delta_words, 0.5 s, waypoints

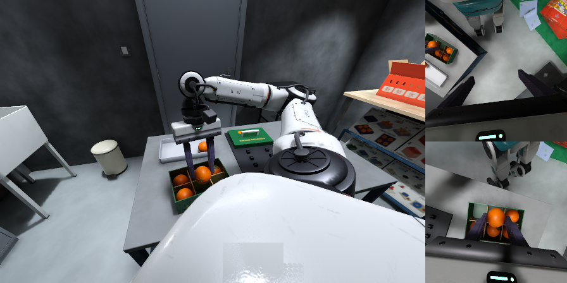R -34 346 324, 7 98 -18, -93 0 -38, 53. L -352 36 30, 0 100 0, -43 0 -90, 128. Base. Head -64 35. Camera 476, 0 58 81, 100 0 0

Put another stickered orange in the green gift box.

R down 7 near 1 tipaway 0 close 2 L right 0 B500500500
